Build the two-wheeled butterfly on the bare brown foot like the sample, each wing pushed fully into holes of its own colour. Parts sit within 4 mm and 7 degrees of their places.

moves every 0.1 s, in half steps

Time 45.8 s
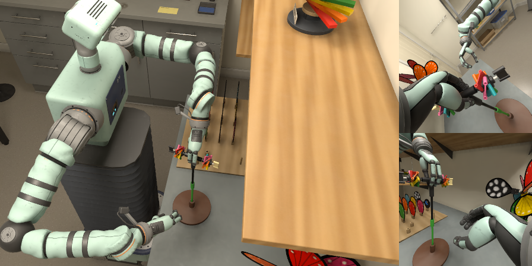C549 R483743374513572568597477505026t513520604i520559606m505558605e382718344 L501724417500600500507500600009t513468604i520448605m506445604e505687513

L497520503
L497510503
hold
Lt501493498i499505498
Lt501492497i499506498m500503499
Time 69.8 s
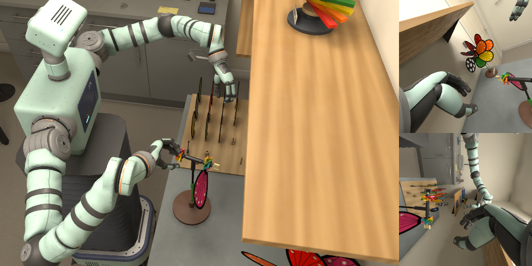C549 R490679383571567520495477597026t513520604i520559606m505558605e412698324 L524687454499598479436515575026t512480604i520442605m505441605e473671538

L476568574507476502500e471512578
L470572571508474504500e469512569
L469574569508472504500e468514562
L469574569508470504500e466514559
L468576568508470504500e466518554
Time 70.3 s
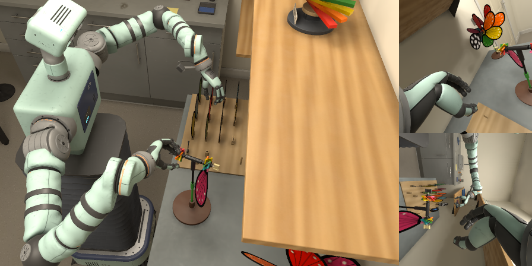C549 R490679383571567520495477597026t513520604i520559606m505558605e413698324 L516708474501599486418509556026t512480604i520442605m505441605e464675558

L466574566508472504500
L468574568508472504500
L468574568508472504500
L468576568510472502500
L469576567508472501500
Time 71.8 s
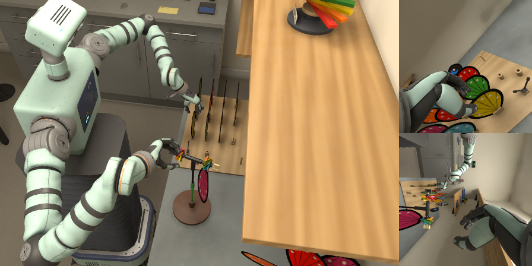C549 R490678383571567520495477597026t513520604i520559606m505558605e413698324 L500762511501600500401501512026t512480604i520442605m505441605e444695578

hold
hold
hold
hold
L500498500
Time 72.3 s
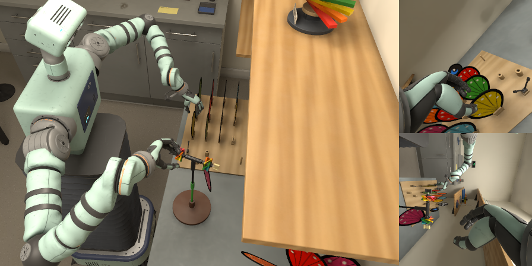C549 R490679383571567520495477597026t513520604i520559606m505558605e413698324 L500762511501600500401501512026t512480604i520442605m505441605e444695578

hold
hold
hold
L498496501
hold
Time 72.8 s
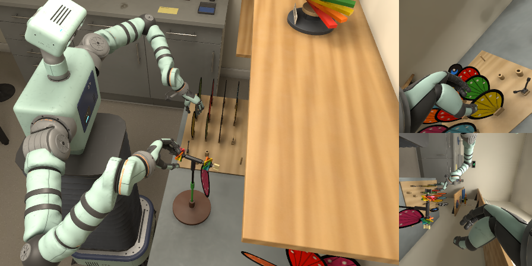C549 R490679383571567520495477597026t513520604i520559606m505558605e413698324 L500762511501600500401501512026t512480604i520442605m505441605e445695578

hold
hold
hold
hold
hold
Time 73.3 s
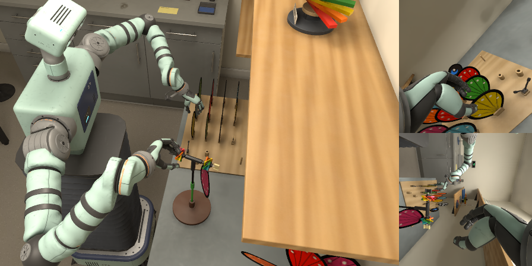C549 R490679383571567520495477597026t513520604i520559606m505558605e413698324 L500762511501600500401501512026t512480604i520442605m505441605e445695578

hold
L497520500t500498500i500501500m500502500
L497544500t500495500i500504500m500504500
L498562501m500504500e505536491
L498570501t500495500i500504500m500504500
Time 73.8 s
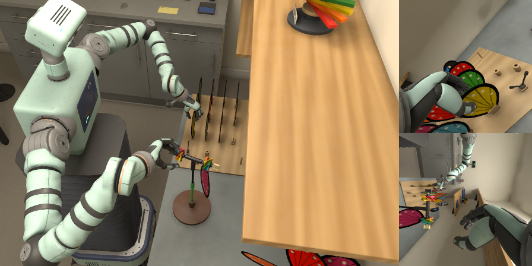C549 R490679383571567520495477597026t513520604i520559606m505558605e413698324 L500773511501600500401501512018t513476604i520445605m505445605e445701577

L498560501t500496500i500504500m500504500
L498544501t500496500i500504500m500504500
L497522503t500496500i500505500m500504500
Lt500496500i500505500m500504500
Lt500496500i500505500m500504500
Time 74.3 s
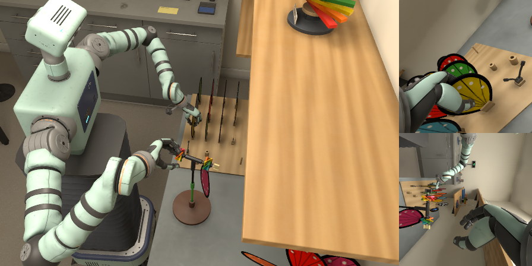C549 R490678383571567520495477597026t513520604i520559606m505558605e413698324 L500782511501600500401501512006t513470604i520452605m505451605e445707575

Lt500496500i500505500m500505500
Lt500496500i500505500m500505500
Lt500495500i500505500m500505500
Lt501489496i499505498m500504498
Lt504468482i496516492m499513491
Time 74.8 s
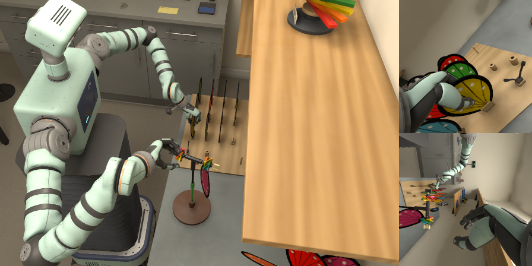C549 R490679383571567520495477597026t513520604i520559606m505558605e413698324 L500782511501600500401501512000t513467605i520456606m505455605e445707575

L497496500t509455462i493524484m498522483
L499482498t510453456i493528480m498525480
L500464500i493530479m497526480
L500448500i492529480
L503434500
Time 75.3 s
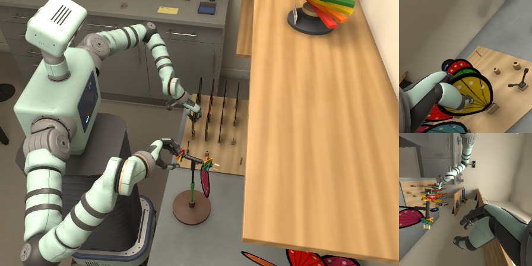C549 R490679383571567520495477597026t513520604i520559606m505558605e413698324 L500773511502600500401502512000t513464603i520456605m505456604e445704576

L507416499e507446505
L513402500e507436505
L516398500e504434505
L517398499
L516396492
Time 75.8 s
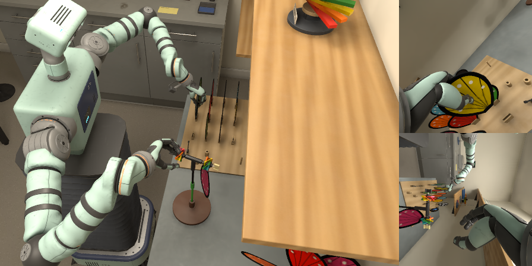C549 R490679383571567520495477597026t513520604i520559606m505558605e413698324 L504749510501600500401502512000t514464603i520456605m505456605e446687578

L516396485500502500500
L514400476498506501500
L514406463498512501500
L514414447499516498500
L512420436499518498500
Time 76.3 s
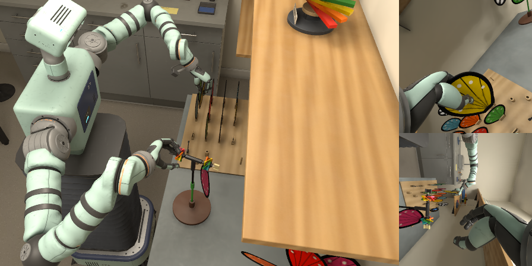C549 R490678383571567520495477597026t513520604i520559606m505558605e413698324 L509721499501600499403502522000t514464603i520456605m505456605e450676573

L510430424497520500500
L508442416497524500500
L506450412499526498500
L505454408496526498500
L505456408496526498500
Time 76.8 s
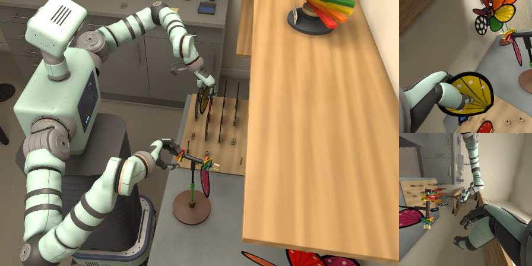C549 R490679383571568520495477597026t513520604i520559606m505558605e413698324 L512707475501600497410502544000t514464603i520456605m505456605e463671558

L505456408496526498500
L505456408496526498500
L505456408496526498500
L505458408496526498500t509455458
L505458411497526497500
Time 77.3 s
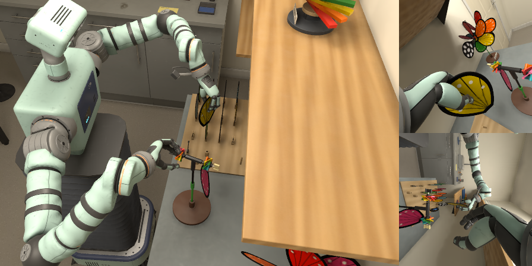C549 R490679383571568520495477597026t513520604i520559606m505558605e413698324 L514695448500600494424504565000t514464603i520456605m505456605e473668538

L505456411497526497500
L505456408496526498500
L505464411496524498500
L503474415496522498500
L499492420496516498500
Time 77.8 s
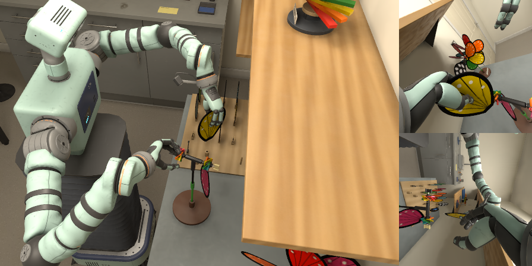C549 R490679382571567520495477597026t513520604i520559606m505558605e413698324 L515687425499600492440506580000t514464603i520456605m505456605e476666513

L496508429497508497500
L495516447499504498500
L495518465
L497510484
hold
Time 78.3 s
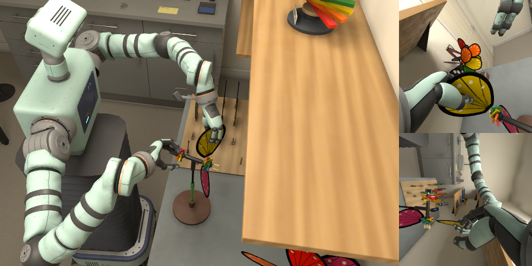C549 R490679382571567520495477597026t513520604i520559606m505558605e413698324 L514690411499600492444506583000t514464603i520456605m505456605e475668500

hold
hold
hold
hold
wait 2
L497498505
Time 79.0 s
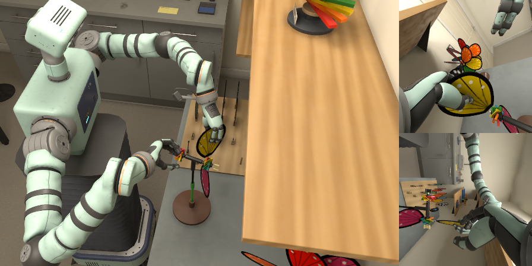C549 R490679383571567520495477597026t513520604i520559606m505558605e413698324 L514690411499600492444507582000t514464603i520456605m505456605e475668500

hold
Lt508455459
L497496503
hold
hold
L498500507500502497500
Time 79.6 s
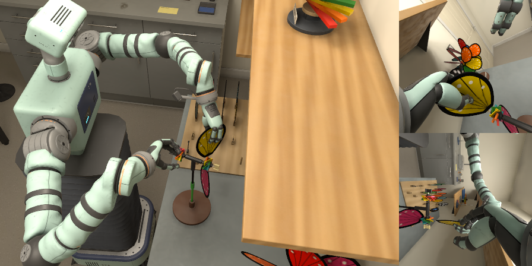C549 R490679383571567520495477597026t513520604i520559606m505558605e413698324 L514691411499600491444507582000t513464603i520456605m505456605e475668500

L498504510499502496500
L498508507
L498510504
hold
L497500503
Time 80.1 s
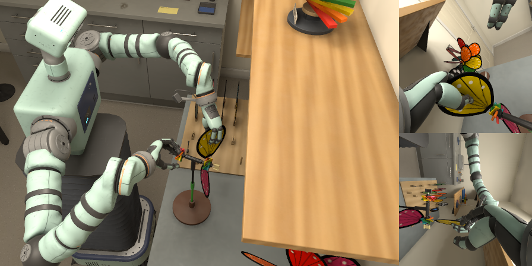C549 R490679383571567520495477597026t513520604i520559606m505558605e413698324 L515693412501600491445508583000t513464603i520456605m505456605e475670502

hold
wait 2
L497498503
L497502503
L497506503
L497508503
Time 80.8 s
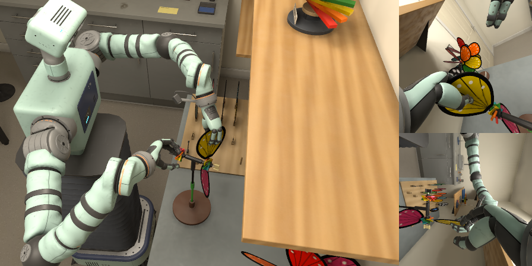C549 R490679383571567520495477597026t513520604i520559606m505558605e413698324 L515694412501600491445508583000t513464603i520456605m505456605e476671502

L497510503
L497510503
L497506503
hold
hold
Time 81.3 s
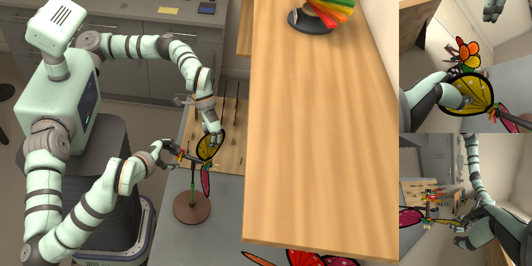C549 R490679383571567520495477597026t513520604i520559606m505558605e413698324 L514697412501600491445508583000t513464603i520456605m505456605e476672503

hold
L496502501503500500500
L494508499504500499500
L497514500
L497520500
L497520503
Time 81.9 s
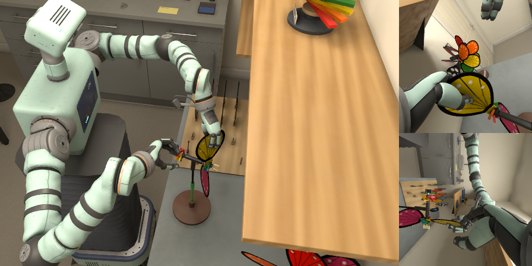C549 R489678383571567520495477597026t513520604i520559606m505558605e413698324 L514698412502600493445507583000t513464603i520456605m505455604e476672502

L498514504t510455457i492528481
L499506506498500501500
L499498508494500502500
L502498519485500507500
L506500529476500509500
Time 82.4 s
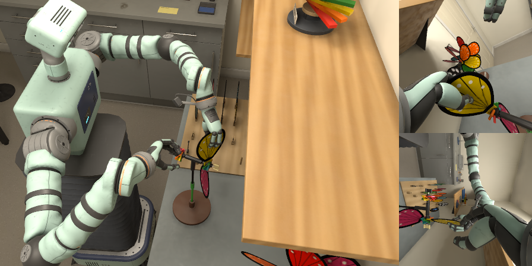C549 R490679382571567520495477597026t513520604i520559606m505558605e413698324 L515698413499599487444510582000t514464603i520456605m505455605e477674506

L508504535469500510500
L509508539465498514500
L509510539465498514500
L509514536465498514500
L511516535465500514500
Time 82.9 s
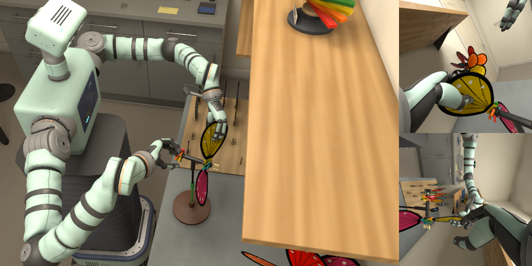C549 R490679383571567520495477597026t513520604i520559606m505558605e413698324 L518700422489590457441529575000t514464603i520455605m505455605e478689521

L509518534465500514500
L507520533465498514500
L507522533465498514500
L507524531465498514500
L504526527465498514500
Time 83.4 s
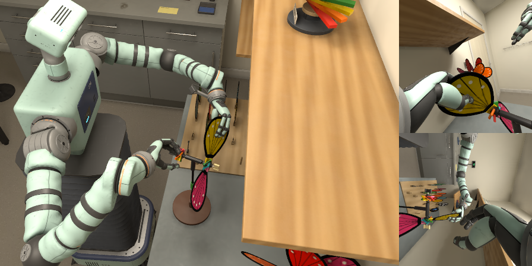C549 R490679383571567520495477597026t513520604i520559606m505558605e413698324 L520705429479569430435544562000t514464603i520455605m505455605e473709530

L505528525465500514500
L505526522468500511500
L501520517474500509500
L499514511482498507500
L498506507
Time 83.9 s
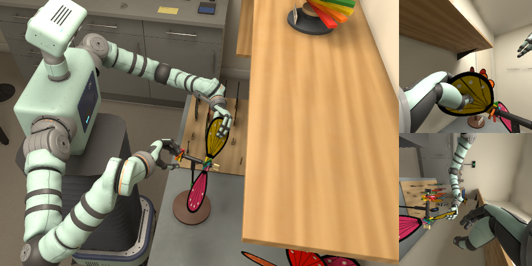C549 R490679383571567520495477597026t513520604i520559606m505558605e413698324 L522711433475546415430552549000t514464603i520455605m505455605e466725529

L498500504498500501500
L497498503
hold
Lt506461470i494523487m498520486
Lt501484493i498508497m499508496
Lt500501500i500499500m500499500
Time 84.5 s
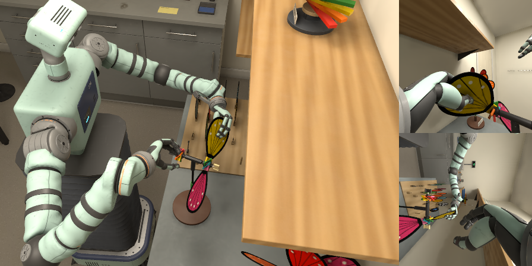C549 R490679383571567520495477597026t513520604i520559606m505558605e413698324 L522711434474545414430552549000t513465604i520455606m505455605e465726529

Li500499500
Lt501501500i500498500m500499500
Lt500501499i500498499m500498499
Lt500505499i500495499m500495499
Lt500512500i500490499m500488499
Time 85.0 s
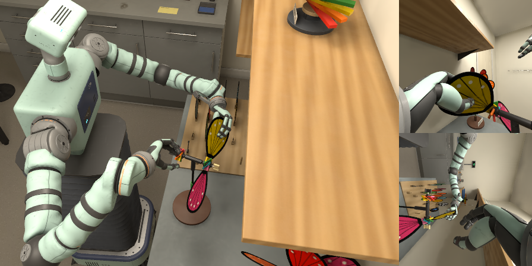C549 R490679383571567520495477597026t513520604i520559606m505558605e413698324 L522711434474545415430552549007t513470603i520450605m505450604e466726529

Lt500513501i500490500m500489501
Lt500508501m500493501
Lm500498501
hold
L498496504
Lt499500500
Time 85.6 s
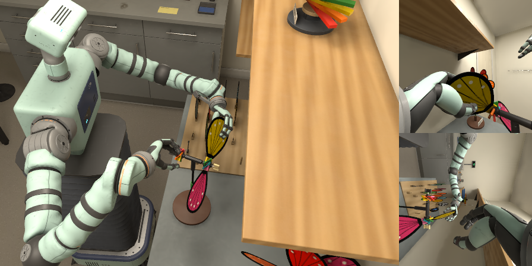C549 R490679383571567520495477597026t513520604i520559606m505558605e413698324 L522711434474545415430552549026t513480604i520442605m505441605e466726529

L499494506
L501490514
L504486520
L507480531
L513472541
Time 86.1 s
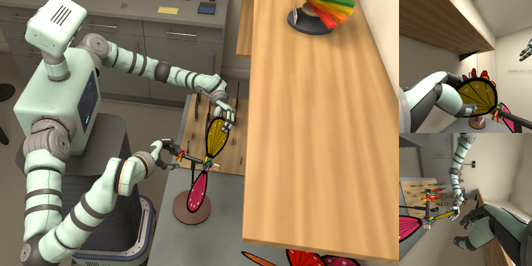C549 R490679383571567520495477597026t513520604i520559606m505558605e413698324 L524708439474545415430552549026t512480604i520442605m505441605e466724532

L518468550
L519466557e504476527
L518468566503498500500e502472537
L513476572508494501500
L502500568518488500500
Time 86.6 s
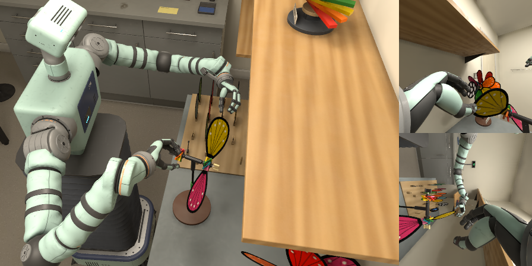C549 R490679383571567520495477597026t513520604i520559606m505558605e413698324 L529701456477549416428549549026t512480604i520442605m505441605e466718541

L493524560527484501500
L486534553529482504500
L484538550531480503500
L484540547531480503500
L484540544531482503500
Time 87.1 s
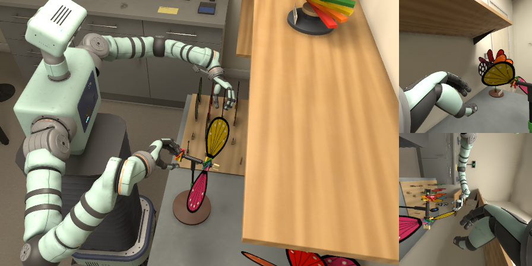C549 R490678383571567520495477597026t513520604i520559606m505558605e413698324 L526713470490571430418533546026t512480604i520442605m505441605e460710559

L484538544531482503500
L486538545531480503500
L486540545531480503500
L484540544531482503500
L484540544531482503500
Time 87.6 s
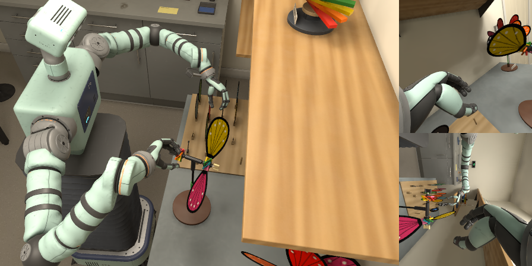C549 R490678383571567520495477597026t513520604i520559606m505558605e413698324 L523726483499588453409519538026t512480604i520442605m505441605e455702568

L484540544531480503500
L484540544531480503500
L486540543532480505500
L487542544532480505500
L486546545531482503500
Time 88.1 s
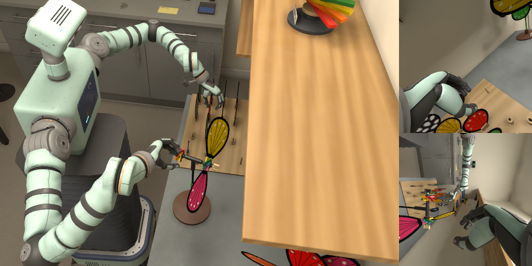C549 R490679383571567520495477597026t513520604i520559606m505558605e413698324 L519738496502598481403507523026t512480604i520442605m505441605e453699571

L486556545528482503500
L486566545527484504500
L486572540520488502500
L488574533511492501500
L490560526506496501500
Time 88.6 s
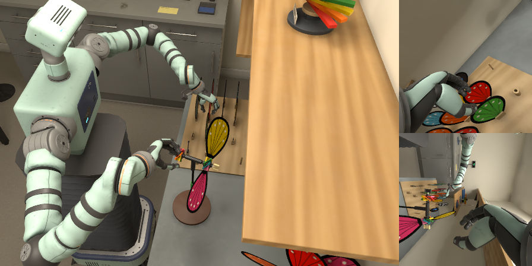C549 R490679383571567520495477597026t513520604i520559606m505558605e413698324 L516758508501600499401501512026t512480604i520442605m505441605e450704572

L494542518
L496522508
hold
hold
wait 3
L499496498
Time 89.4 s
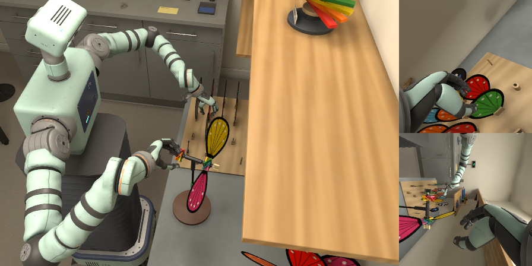C549 R490679383571567520495477597026t513520604i520559606m505558605e413698324 L516762509501600500401501512026t512480604i520442605m505441605e449707572

hold
hold
hold
L497520500t500496500i500504500m500505500
L497544500
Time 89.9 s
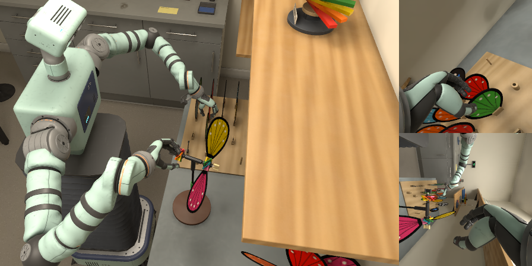C549 R490678383571567520495477597026t513520604i520559606m505558605e413698324 L516766509501600500401501512022t512478604i520443605m505444606e449708572

L498562501t500496500i500504500m500506500
L498570501t500496500i500504500m500506499
L497562503i500504500m500506499
L497544503t500497500i500504500m500505500
L498522501t500496500i500504500m500504500
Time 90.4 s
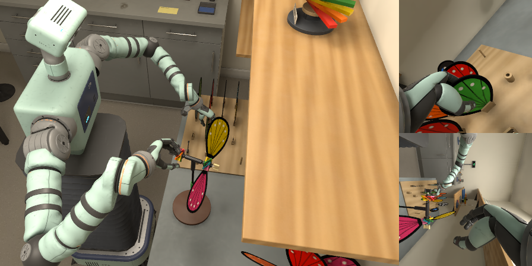C549 R490679383571567520495477597026t513520604i520559606m505558605e413698324 L516782509501600500401501512010t513473604i520449605m505452605e447718568

Lt500496500i500504500m500504500
Lt500496500i500505500m500505500
Lt500496500i500505500m500505500
Lt500496500i500505500
Lt501490497i499504498m499505497
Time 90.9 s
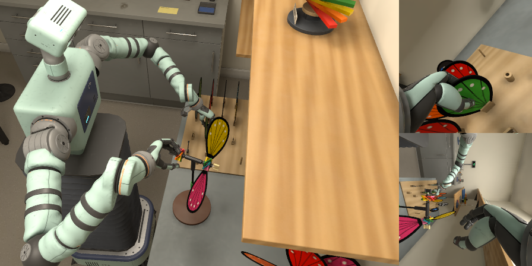C549 R490679383571567520495477597026t513520604i520559606m505558605e413698324 L516782509501600500401501512001t513469605i521456606m506456606e447719568

Lt504469483i496514493m498515490
Lt508455464i494522486m497523482
L497494500t510454457i493525483m497526479
L497480500t510454458i493526482m497527478
L498462501
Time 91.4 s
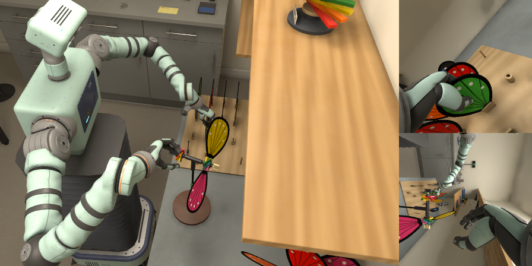C549 R490679383571567520495477597026t513520604i520559606m505558605e413698324 L516779509502600500401502512000t513466603i520457605m505457605e447718569

L498448501e508466509
L498436501
L500416500
L503400500
L504396499
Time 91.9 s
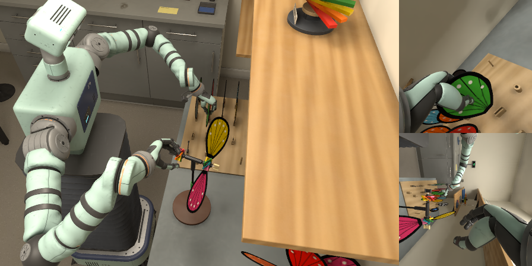C549 R490679383571567520495477597026t513520604i520559606m505558605e413698324 L517758509502600500401502512000t514466603i520456605m505457605e449706572

L503394497
L501394494
L498396488500504500500
L497398477500508500500
L494402464498510501500
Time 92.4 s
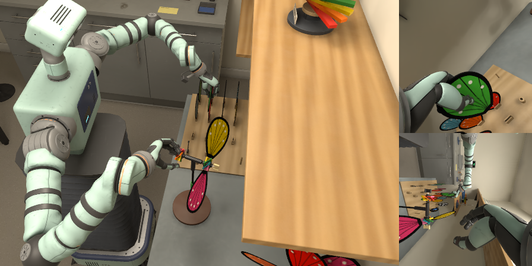C549 R490678383571567520495477597026t513520604i520559606m505558605e413698324 L517730504502600500401502516000t514466603i520456605m505458605e452691572

L488412448498512501500
L485420437499516498500
L480432426499518498500
L477440418497520500500
L476448414497522500500
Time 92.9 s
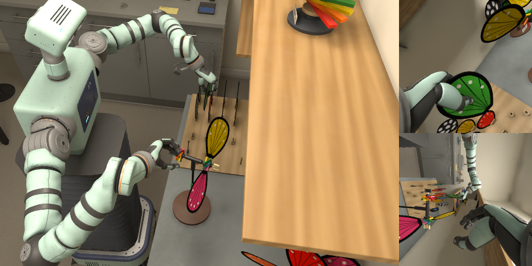C549 R490679383571567520495477597026t513520604i520559606m505558605e413698324 L512710484502600498405502532000t514466603i520456605m505458605e461682563

L475452412499524498500
L476454411499524498500t508455460
L476454411497524500500
L475454412497524500500
L475456412497522500500
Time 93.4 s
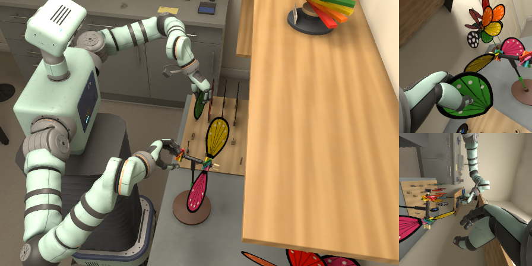C549 R490679383571567520495477597026t513520604i520559606m505558605e412698324 L506698459502600497415503553000t514466603i520456605m505458605e471675546

L475456412497522500500
L473454413496524498500
L473454413496524498500
L475454412496522498500
L475454412496522498500
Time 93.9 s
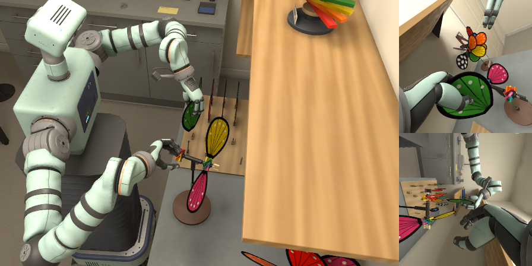C549 R490679383571567520495477597026t513520604i520559606m505558605e412698324 L499686433501600494429505570000t514466603i520456605m505458605e475668525

L476456414497524500500
L487462415499522498500
L501476419497520497500e497508417
L524500441496516498500e499522436
L547522466497510500500e500530453
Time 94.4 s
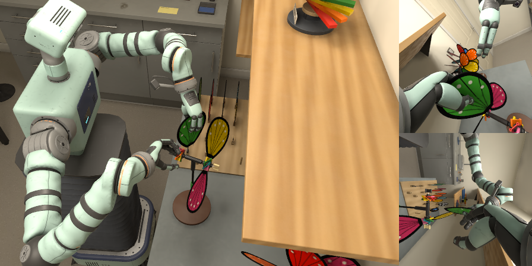C549 R489679382571567520495477597026t513520604i520559606m505558605e413698324 L499681413500600494442505581000t514466603i520456605m505458605e475667503

L557532487
L555536501
L545532504
L534524503
L517510502
